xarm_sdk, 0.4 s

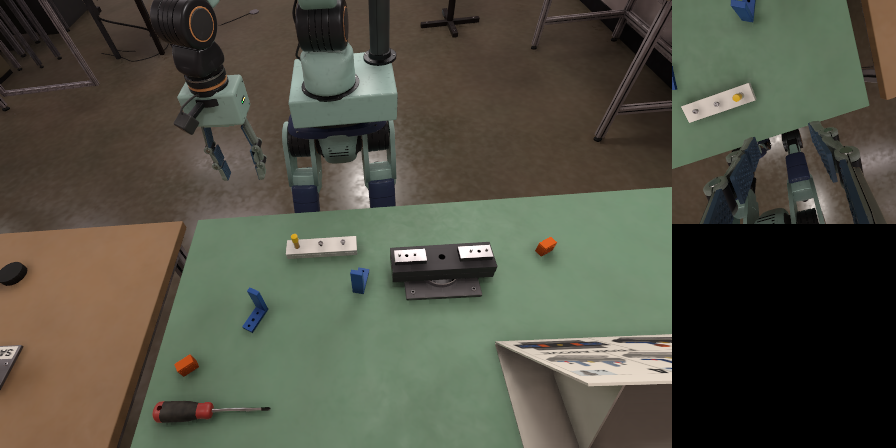R 365 -170 216, 0 0 -100, -6 -100 0, 61. Base. Camera 925 68 705, -63 -8 -77, 0 99 -10
arm.set_servo_cartesian([365.2, -169.5, 215.8, 179.7, 0.2, -3.4])
arm.set_gripper_position(378)
base.move(0.0, 0.0, 0.0)

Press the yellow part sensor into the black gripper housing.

arm.set_servo_cartesian([407.4, -105.7, 123.5, 180.1, -0.2, -4.8])
arm.set_gripper_position(240)
base.move(-0.1, 0.1, 0.0)
